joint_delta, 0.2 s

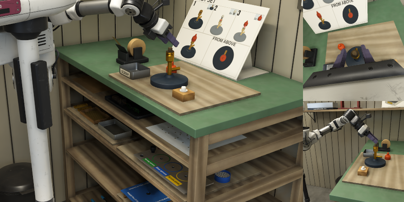R joints -50 104 67 124 108 78 -64, 745 -141 167, 72 -20 -67, -27 -96 0, 46. Torso joints 535. Base. Camera -562 -996 556, 76 54 -37, 59 -81 2

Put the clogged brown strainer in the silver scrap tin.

R497489515514521492488460 B500500500
